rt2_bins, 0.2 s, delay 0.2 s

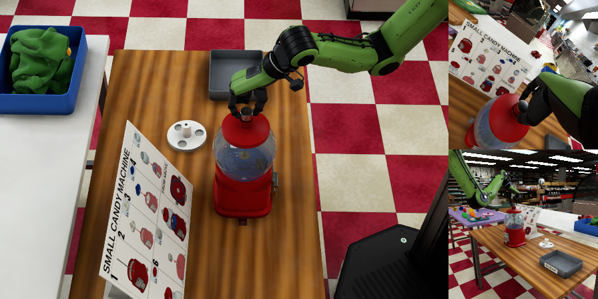R 515 -282 324, 0 0 -100, 88 -47 0, 14, tips 10 26 125, 21 66 125, 7 45 69, -10 41 62. Base. Camera 993 611 1406, -27 -58 -77, -91 42 1

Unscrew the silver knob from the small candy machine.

0 128 128 128 128 128 128 255 125 125 129 131 131 129 128 128 128 128 128 128 128 128 128
